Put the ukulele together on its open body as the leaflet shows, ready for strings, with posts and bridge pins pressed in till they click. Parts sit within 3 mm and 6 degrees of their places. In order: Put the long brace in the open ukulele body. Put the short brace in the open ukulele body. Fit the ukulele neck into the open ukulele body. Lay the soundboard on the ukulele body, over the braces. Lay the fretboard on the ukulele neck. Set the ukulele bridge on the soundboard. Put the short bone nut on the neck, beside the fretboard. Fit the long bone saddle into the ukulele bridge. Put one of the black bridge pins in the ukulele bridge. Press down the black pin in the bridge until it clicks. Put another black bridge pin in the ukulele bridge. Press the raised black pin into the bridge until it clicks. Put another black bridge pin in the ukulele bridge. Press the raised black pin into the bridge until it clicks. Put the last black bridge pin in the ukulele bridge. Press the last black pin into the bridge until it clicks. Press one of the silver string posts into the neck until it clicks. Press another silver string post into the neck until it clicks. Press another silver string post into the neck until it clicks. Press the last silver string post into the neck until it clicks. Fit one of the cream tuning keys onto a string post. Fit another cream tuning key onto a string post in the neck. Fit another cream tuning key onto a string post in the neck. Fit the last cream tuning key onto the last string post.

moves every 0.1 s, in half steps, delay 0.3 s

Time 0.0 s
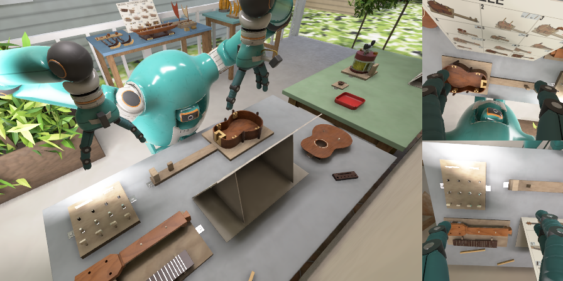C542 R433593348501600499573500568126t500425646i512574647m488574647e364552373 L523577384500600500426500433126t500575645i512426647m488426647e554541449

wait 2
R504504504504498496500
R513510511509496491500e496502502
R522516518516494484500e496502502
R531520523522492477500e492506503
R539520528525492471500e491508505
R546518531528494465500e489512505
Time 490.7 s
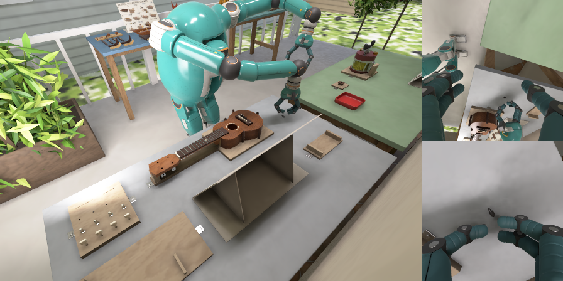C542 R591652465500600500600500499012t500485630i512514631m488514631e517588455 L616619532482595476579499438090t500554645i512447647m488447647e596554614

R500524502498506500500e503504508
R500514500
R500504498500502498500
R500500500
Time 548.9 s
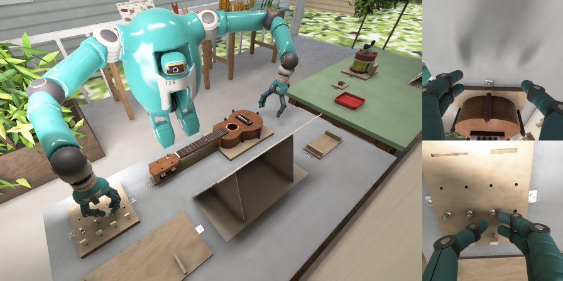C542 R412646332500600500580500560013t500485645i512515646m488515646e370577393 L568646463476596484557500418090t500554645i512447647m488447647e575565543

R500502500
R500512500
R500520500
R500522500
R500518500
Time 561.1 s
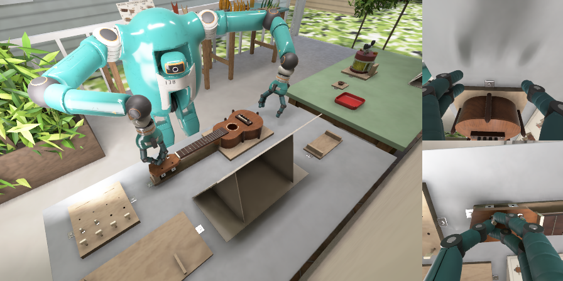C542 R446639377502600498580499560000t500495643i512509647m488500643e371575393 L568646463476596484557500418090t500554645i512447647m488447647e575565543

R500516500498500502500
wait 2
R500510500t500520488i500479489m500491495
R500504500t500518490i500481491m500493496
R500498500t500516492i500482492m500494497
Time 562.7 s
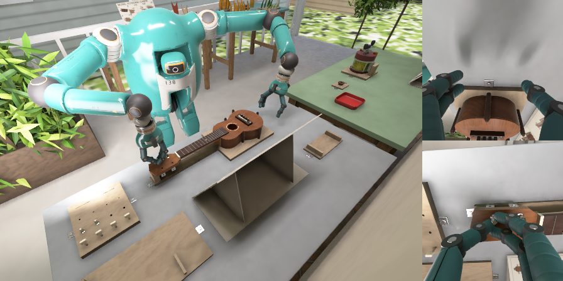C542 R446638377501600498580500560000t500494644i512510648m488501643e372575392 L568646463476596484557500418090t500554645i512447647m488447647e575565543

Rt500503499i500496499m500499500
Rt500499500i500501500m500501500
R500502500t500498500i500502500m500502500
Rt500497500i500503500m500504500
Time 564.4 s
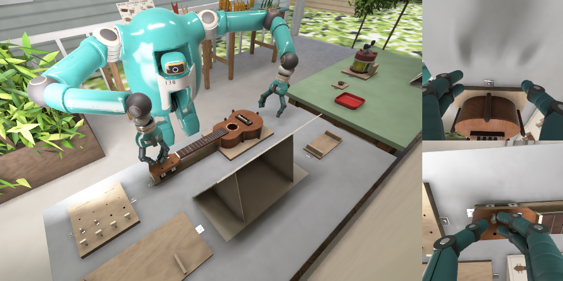C542 R445636377501600498580500560012t500485645i512515647m488514646e372575392 L568646463476596484557500418090t500554645i512447647m488447647e575565543

R430484415
R421502404
R421514404
R421522404
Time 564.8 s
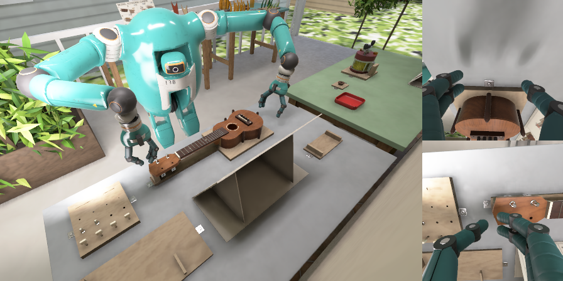C542 R437628367501600498580500560012t500485645i512515647m488514646e367569393 L568646463476596484557500418090t500554645i512447647m488447647e575565543

R421528404
R425536410500500502500
R432544415
R444550432
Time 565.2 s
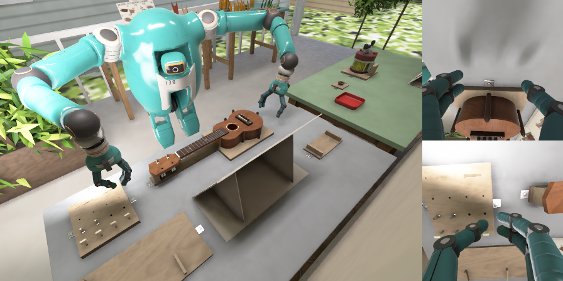C542 R419631345502600499580499560012t500485645i512515647m488514646e362569395 L568646463476596484557500418090t500554645i512447647m488447647e575565543

R460554452
R479546472
R492534487
R497518494
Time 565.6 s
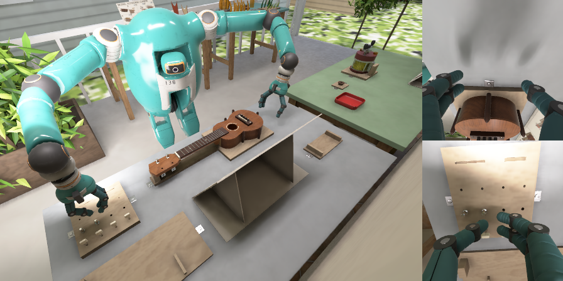C542 R405641329501600500580499560012t500485645i512515647m488514646e367574394 L568646463476596484557500418090t500554645i512447647m488447647e575565543

Re500494500
hold
hold
R500510502
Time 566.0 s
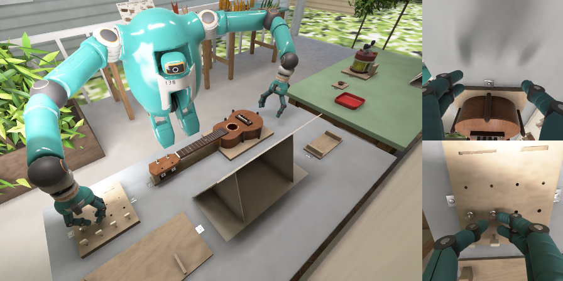C542 R403647326501600500580500560012t500485645i512515647m488514646e371578393 L568646463476596484557500418090t500554645i512447647m488447647e575565543

R502520502
R502522500
R500516500498498500500
R500508500
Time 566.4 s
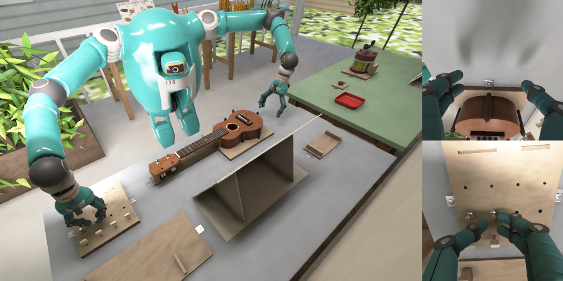C542 R403648326501600499580500560012t500485645i512515647m488514646e371577393 L568646463476596484557500418090t500554645i512447647m488447647e575565543

R500502500500500500500
hold
hold
R502500500
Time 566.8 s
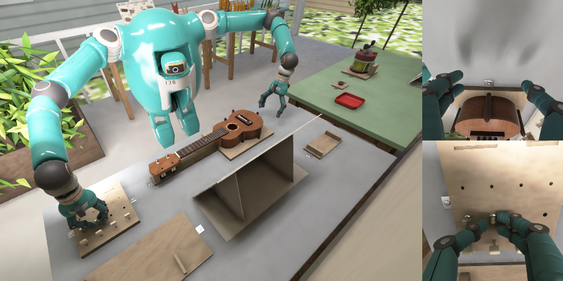C542 R403651326500600499580500560012t500485645i512515647m488514646e372579393 L568646463476596484557500418090t500554645i512447647m488447647e575565543

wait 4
Rt500504500i500494499m500496500
hold
Rt500504500i500495500m500496500
Rt500504500i500496500m500496500
Rt500504500i500498500m500496500
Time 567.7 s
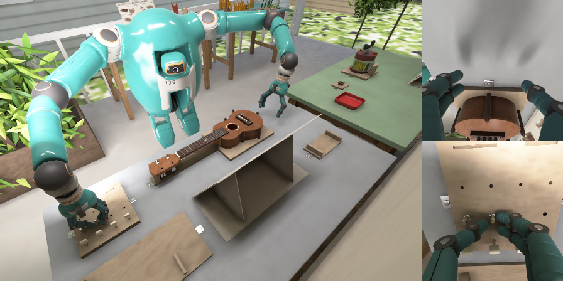C542 R404651326501600499580500560011t500485645i512513647m488513646e372579393 L568646463476596484557500418090t500554645i512447647m488447647e575565543

Rt500499500i500501500m500496500
Rt500501500i500499500m500501500
Rt500505498i500494498m500498499
Rt500511495i500491496m500494497
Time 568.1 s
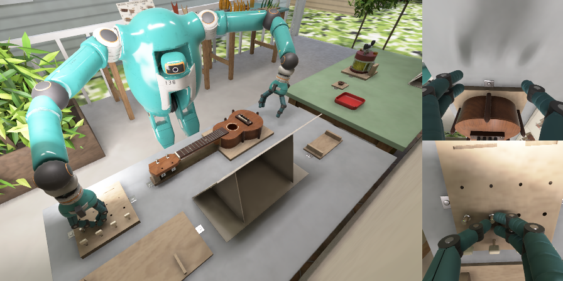C542 R404651326501600499580500560002t500490646i512509647m488508646e372579393 L568646463476596484557500418090t500554645i512447647m488447647e575565543

Rt500513494i500489495m500492496
R500496500t500511495i500489495
R500486500i500488495m500496498
R500480500t500509496
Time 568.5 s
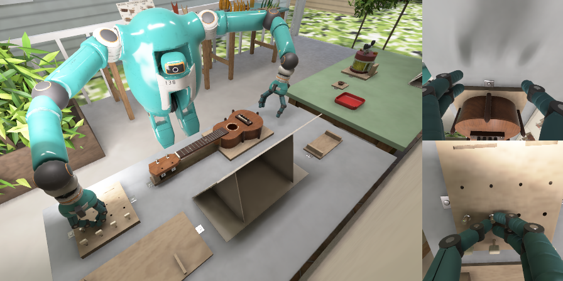C542 R404651326501600499580500560000t500492645i512509647m488505645e372579393 L568646463476596484557500418090t500554645i512447647m488447647e575565543

R500482500
R500488500
hold
hold
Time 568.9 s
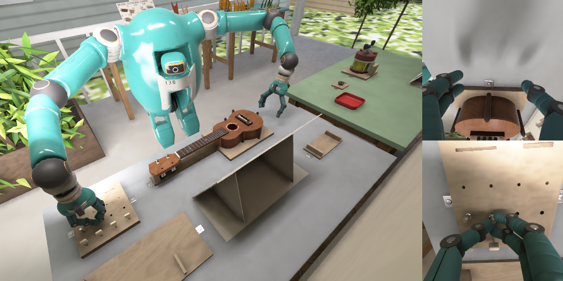C542 R404649326500600499580500560000t500493644i512509647m488502644e371578393 L568646463476596484557500418090t500554645i512447647m488447647e575565543

R500500500
hold
R504490504
R509472509
R525454523502500500500
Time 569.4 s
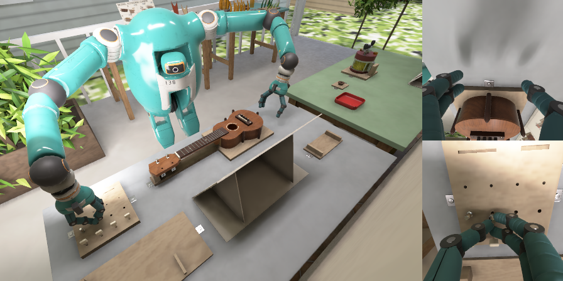C542 R404647326501600499580500560000t500493644i512509647m488502644e371577393 L568646463476596484557500418090t500554645i512447647m488447647e575565543

R547444543504500498500
R567446561504500498500
R581452571506500497500
R588462578i500487494e506482497
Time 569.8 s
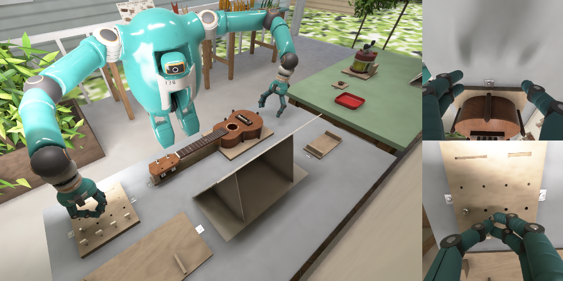C542 R408640330501600500580500560000t500493644i512509647m488502644e369574393 L568646463476596484557500418090t500554645i512447647m488447647e575565543

R590470582506500499500e515486494
R592474582506500497500
R594480582506500497500
R592484582506500497500
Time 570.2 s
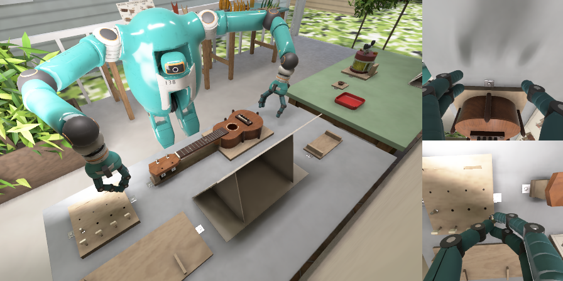C542 R426630346502600502580497560000t500493644i512509647m488502644e367570393 L568646463476596484557500418090t500554645i512447647m488447647e575565543

R590494582506500497500
R583506573506500497500
R567520557506500497500e543514493
R545530539
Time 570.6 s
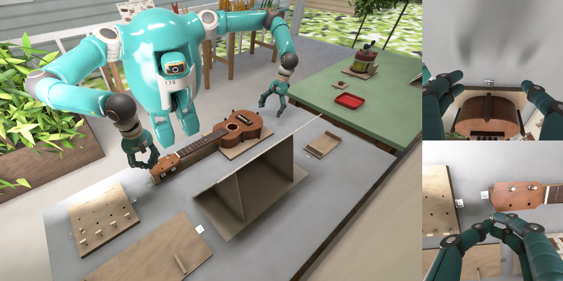C542 R446626364504600506580494560000t500493644i512509647m488502644e374570391 L568646463476596484557500418090t500554645i512447647m488447647e575565543

R525530521
R509524509
hold
hold
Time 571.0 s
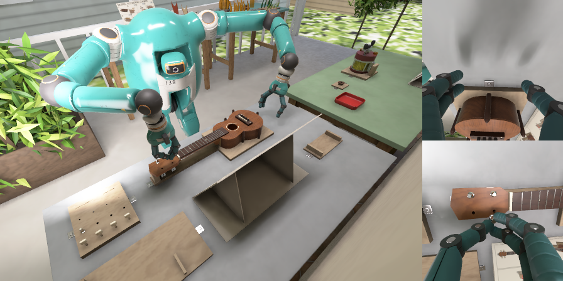C542 R459631376505600508580491560000t500493644i512509647m488502644e383573390 L568646463476596484557500418090t500554645i512447647m488447647e575565543

hold
R500508498502502500500
R500514498
hold
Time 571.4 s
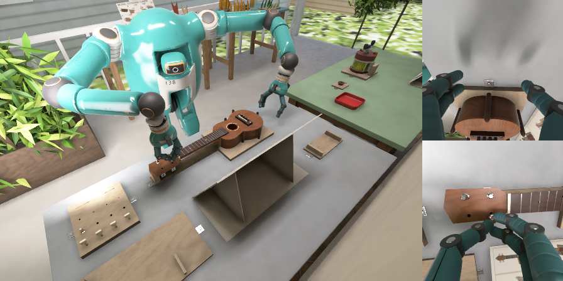C542 R460633376505599509580491560000t500493644i512509647m488502644e384575390 L568646463476596484557500418090t500554645i512447647m488447647e575565543

R500502500
R500504500t500508497i500486494
R500510500
R500512500
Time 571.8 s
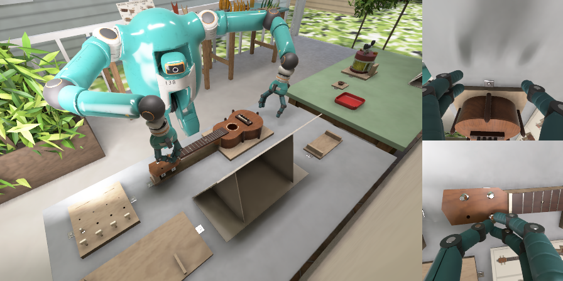C542 R460635376505599509580490559000t500493644i512509647m488502644e384576390 L568646463476596484557500418090t500554645i512447647m488447647e575565543

R500510500
hold
hold
hold
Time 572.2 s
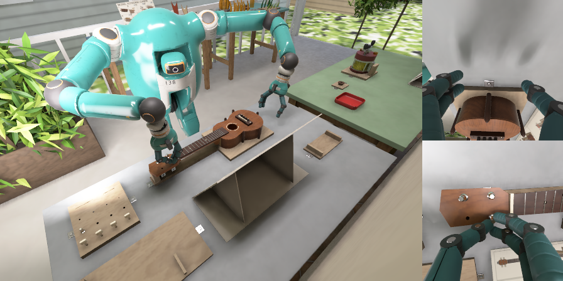C542 R460637376505599509580490559000t500493645i512509647m488502644e384577390 L568646463476596484557500418090t500554645i512447647m488447647e575565543

R500504500t500515492i500482491m500492496
R502508502t500521488i500477488m500488494
R502508502m500488494
R500510500i500476487m500489494
R500514500
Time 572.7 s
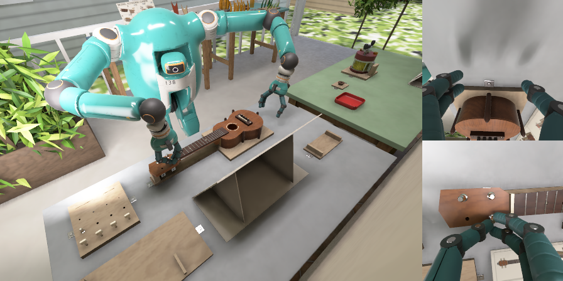C542 R460637376505599509580490559000t500493645i512509647m488501643e384577390 L568646463476596484557500418090t500554645i512447647m488447647e575565543

R500516500
R500518500
R498520500
hold
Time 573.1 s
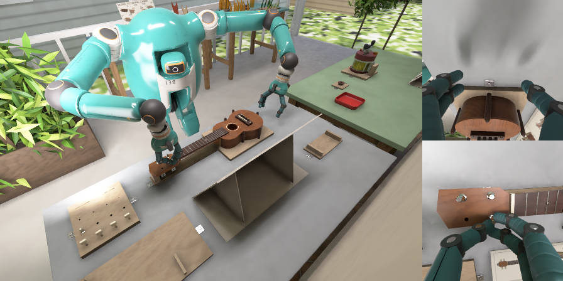C542 R460638376506599509580490559000t500494644i512509646m488499643e385578390 L568646463476596484557500418090t500554645i512447647m488447647e575565543

hold
hold
R500508500t500516492i500479490m500492496
R500502500t500514493i500481491m500494497
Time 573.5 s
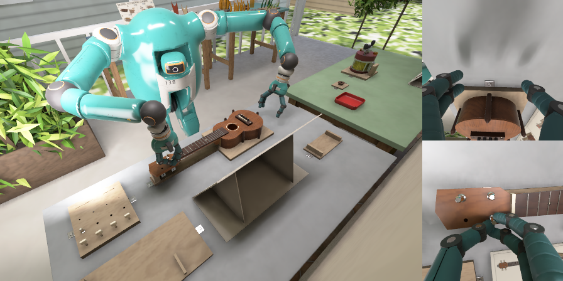C542 R460639376506599509580490559000t500494644i512509646m488499643e385578390 L568646463476596484557500418090t500554645i512447647m488447647e575565543

R500498500t500513494i500482492
R500494500t500512494i500483492m500495498
Rt500511495m500496498
hold
Rt500511495m500496498
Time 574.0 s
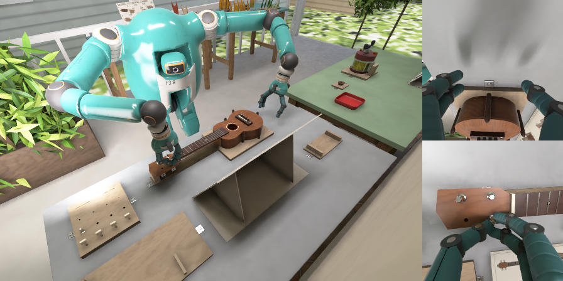C542 R460638376505599510580490559000t500493644i512509647m488499643e385578390 L568646463476596484557500418090t500554645i512447647m488447647e575565543

R500498500
hold
Rt500510495m500497498
hold
R500502500
R498504500t500508497i500487495m500497499
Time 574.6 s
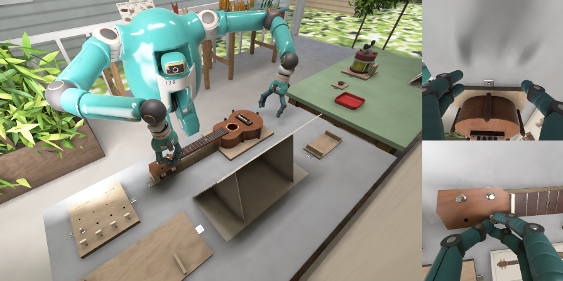C542 R460638376505599509580490559000t500493645i512509647m488500643e385578390 L568646463476596484557500418090t500554645i512447647m488447647e575565543

R498504500t500503499i500496499m500499500
Rt500499500i500501500m500501500
Rt500498500i500502500m500502500
R500502502t500497500i500503499m500503500
Rt500496500i500504499m500505500
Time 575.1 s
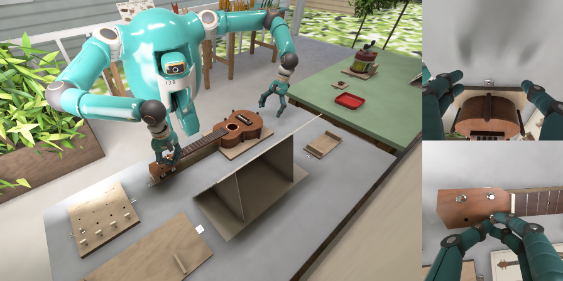C542 R460638376505599509580490559000t500493645i512510647m488501644e384578390 L568646463476596484557500418090t500554645i512447647m488447647e575565543

Rt500494500i500504500m500509502
Rt500495500i500502500m500509502
Rm500508502
hold
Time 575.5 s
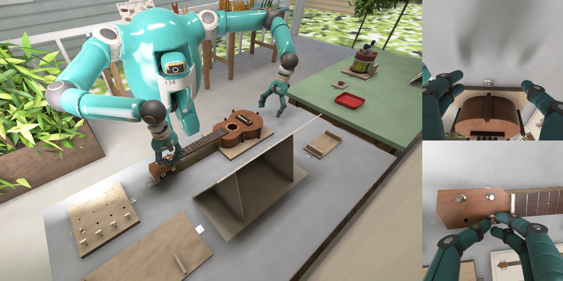C542 R460638376505599509580490559003t500489645i512513646m488504644e385578390 L568646463476596484557500418090t500554645i512447647m488447647e575565543

Rm500503501
hold
hold
R500486500
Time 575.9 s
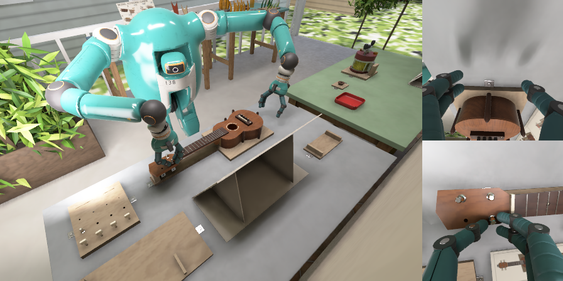C542 R460638376505599509580490559012t500484645i512514647m488513646e385578390 L568646463476596484557500418090t500554645i512447647m488447647e575565543

R498470496
R486458487
R469456475498500502500
R444464452
R426478434496500502500
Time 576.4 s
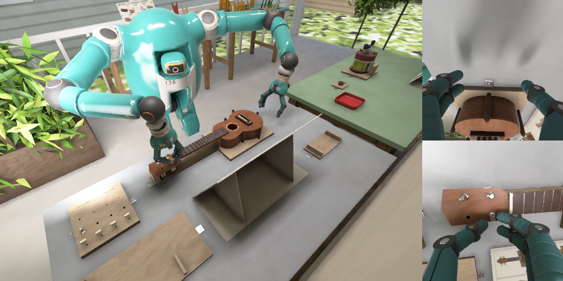C542 R459634376505599509580490559013t500484645i512514647m488514646e384577390 L568646463476596484557500418090t500554645i512447647m488447647e575565543

R415492425
R411502424496500502500e455482509
R411508424496500502500
R413512423496500502500
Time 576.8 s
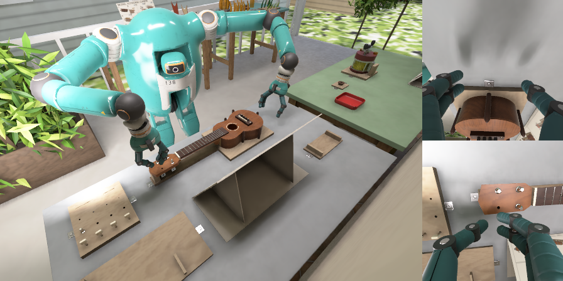C542 R446627364504600507580493559013t500484645i512514647m488514646e377572391 L568646463476596484557500418090t500554645i512447647m488447647e575565543

R413516423496500500500
R413518425494500501500
R413522425494500503500
R415526425
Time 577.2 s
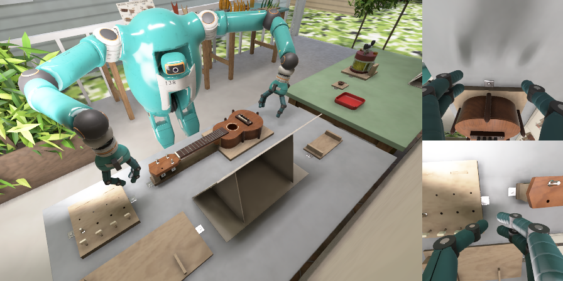C542 R426629347503600505580495559013t500484645i512514647m488514646e369569393 L568646463476596484557500418090t500554645i512447647m488447647e575565543

R419534429496500502500
R424538434494500503500
R440544449494498503500
R457544463
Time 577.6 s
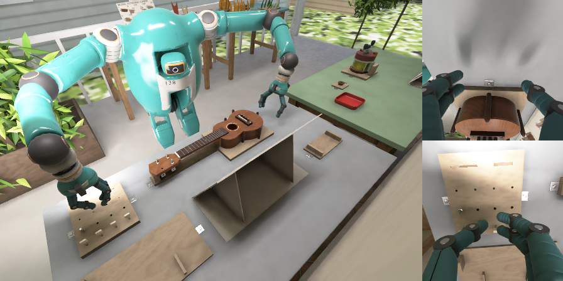C542 R407635331502600503580497560013t500484645i512514647m488514646e367571393 L568646463476596484557500418090t500554645i512447647m488447647e575565543

R477540476496500502500
R491528489
R496516496
hold
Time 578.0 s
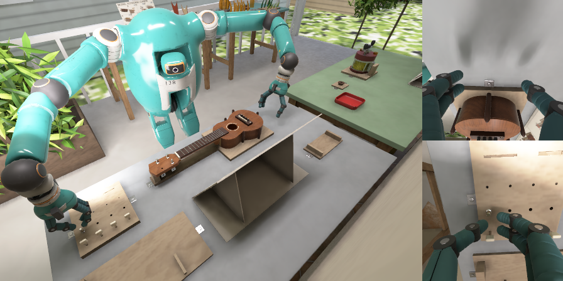C542 R395644320501600500580499560013t500484645i512514647m488514646e374576392 L568646463476596484557500418090t500554645i512447647m488447647e575565543

hold
hold
R502510500
R502520498
R502522498
